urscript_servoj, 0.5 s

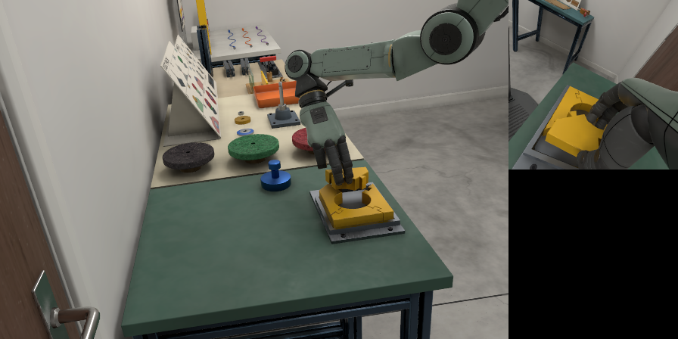R joints 18 30 53 27 -112 -119, 524 -66 80, -18 -3 -98, -31 95 3, 44, tips 19 24 149, 30 89 150, 8 85 150, -13 51 67. Torso joints 840. Base. Camera 363 927 582, 32 -85 -43, -95 -30 -10
servoj([0.3067, 0.5161, 0.9236, 0.4789, -1.9539, -2.0704])
rq_move(158)
set_thumb([0.019, 0.024, 0.149])
set_index([0.030, 0.089, 0.150])
set_middle([0.008, 0.085, 0.150])
set_ring([-0.013, 0.051, 0.067])
set_torso([0.840])
set_base([0.000, 0.000, 0.0000])

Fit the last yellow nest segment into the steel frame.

servoj([0.2975, 0.5249, 0.8983, 0.4219, -1.9863, -2.1445])
rq_move(192)
set_thumb([0.022, 0.050, 0.143])
set_index([0.029, 0.075, 0.147])
set_middle([0.008, 0.073, 0.146])
